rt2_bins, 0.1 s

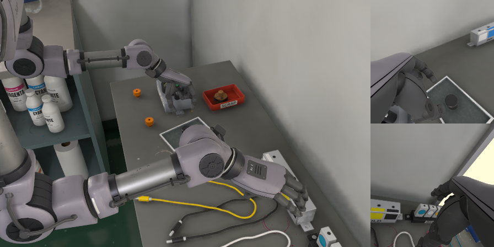R 494 -219 184, 30 -2 -95, 84 -47 27, 96, tips 15 -12 123, 26 105 124, 5 106 125, -16 106 122, -40 102 103. L 407 249 95, 1 -32 -95, -100 -3 0, 29, tips 15 -16 124, 23 -76 125, 5 -43 74, -11 -40 66, -27 -38 59. Base. Camera 207 -662 838, 16 73 -66, 97 -26 -5

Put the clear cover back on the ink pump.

0 128 128 128 128 128 128 0 128 128 128 128 128 128 128 128 128 128 128 128 128 128 128 128 127 125 128 128 128 179 128 128 128 128 128 128 128 128 128 128 128 128 128 128 128 128 128 128
